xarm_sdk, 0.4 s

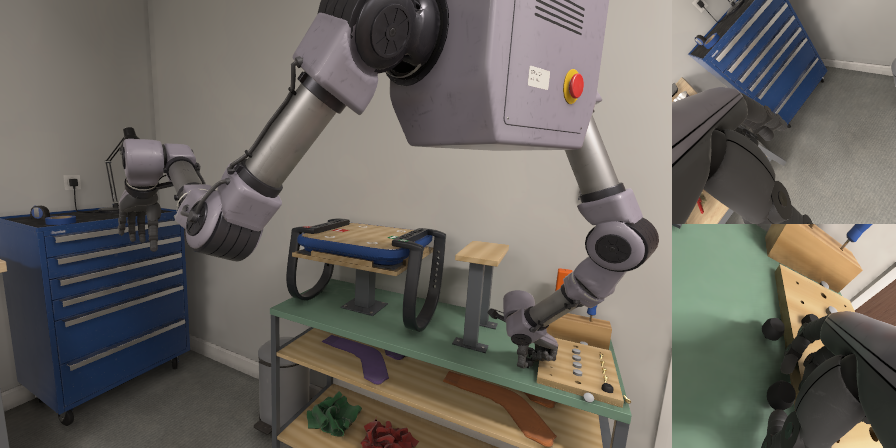R 120 -455 709, 0 0 -100, -6 -100 0, 22, tips 15 21 108, 23 71 110, 5 43 74, -11 40 66, -27 38 59. L 592 425 1066, 0 0 -100, -100 0 0, 96, tips 15 12 123, 26 -105 124, 5 -106 125, -16 -106 122, -40 -102 103. Base. Camera -359 530 1263, 82 -55 -17, -55 -83 2
right.set_servo_cartesian([119.5, -454.8, 709.3, 179.9, 0.2, -3.7])
right.set_gripper_position(191)
right.move_thumb(15.3, 20.9, 108.3)
right.move_index(23.1, 71.5, 109.6)
right.move_middle(5.0, 43.4, 73.8)
right.move_ring(-11.3, 40.2, 65.7)
right.move_little(-27.1, 37.7, 59.1)
left.set_servo_cartesian([592.1, 424.9, 1065.9, -179.9, 0.0, -89.9])
left.set_gripper_position(850)
left.move_thumb(15.0, 12.0, 123.1)
left.move_index(25.9, -105.4, 124.4)
left.move_middle(5.0, -106.2, 125.3)
left.move_ring(-16.1, -106.4, 121.7)
left.move_little(-39.7, -102.0, 103.2)
base.move(0.0, 0.0, 0.0)

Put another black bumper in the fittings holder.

right.set_servo_cartesian([119.5, -454.6, 709.3, 179.9, 0.2, -3.7])
right.set_gripper_position(112)
right.move_thumb(15.4, 25.9, 108.4)
right.move_index(21.8, 62.7, 109.7)
right.move_middle(5.0, 43.4, 73.9)
right.move_ring(-11.4, 40.2, 65.8)
right.move_little(-27.1, 37.7, 59.2)
left.set_servo_cartesian([591.8, 424.8, 1066.1, -180.0, 0.0, -89.9])
base.move(0.1, 0.1, 0.0)
